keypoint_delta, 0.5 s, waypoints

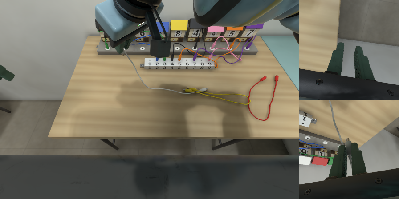R -68 204 270, -35 87 34, -69 0 -72, 10. L -391 257 222, 1 100 8, -100 0 8, 20. Base. Head 0 60. Camera 439, 0 87 50, 100 0 0

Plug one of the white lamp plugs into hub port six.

R566419507493500494507500508 L500499500500501501500501501 B500500500 E499500
